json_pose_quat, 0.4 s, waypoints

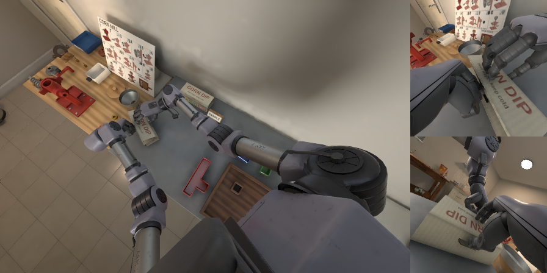R 641 15 911, 20 59 -79, 25 75 62, 45, tips 16 18 124, 23 77 125, 5 79 125, -14 79 121, -35 79 109. L 648 78 888, -17 -33 -93, -97 22 10, 0, tips 21 -44 80, 20 -47 124, 5 -43 75, -11 -40 66, -27 -38 59. Base. Camera 199 -34 1584, 24 -20 -95, -65 -76 0
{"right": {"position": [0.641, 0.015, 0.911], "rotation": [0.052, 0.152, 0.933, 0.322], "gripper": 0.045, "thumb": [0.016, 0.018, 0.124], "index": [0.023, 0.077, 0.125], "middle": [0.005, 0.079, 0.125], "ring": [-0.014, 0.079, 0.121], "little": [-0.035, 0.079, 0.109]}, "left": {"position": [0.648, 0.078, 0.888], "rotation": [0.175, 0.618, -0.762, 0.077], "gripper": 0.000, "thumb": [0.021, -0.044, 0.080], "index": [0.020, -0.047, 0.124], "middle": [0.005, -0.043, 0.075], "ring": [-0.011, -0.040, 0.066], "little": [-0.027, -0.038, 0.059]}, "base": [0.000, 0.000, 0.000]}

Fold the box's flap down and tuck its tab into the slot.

{"right": {"position": [0.642, 0.016, 0.912], "rotation": [0.053, 0.152, 0.933, 0.323], "gripper": 0.042, "thumb": [0.016, 0.020, 0.124], "index": [0.023, 0.077, 0.126], "ring": [-0.014, 0.078, 0.121], "little": [-0.034, 0.079, 0.109]}, "left": {"position": [0.647, 0.077, 0.888], "rotation": [0.176, 0.615, -0.763, 0.093], "thumb": [0.021, -0.045, 0.080], "index": [0.020, -0.050, 0.125], "middle": [0.005, -0.044, 0.075], "ring": [-0.012, -0.040, 0.067]}}
